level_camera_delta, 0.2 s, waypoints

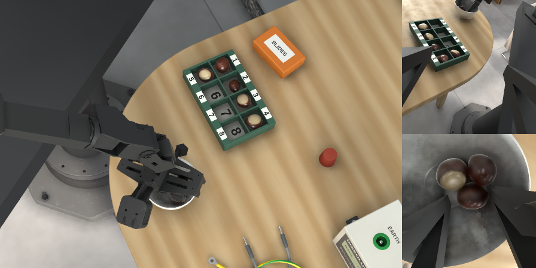R -18 1170 369, 22 97 -10, 89 -24 -38, 34. L 81 993 795, -26 41 -87, -96 -6 26, 66. Camera 1199, 3 92 38, 100 -3 0

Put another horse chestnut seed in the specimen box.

R500504500 L500500500500500500500
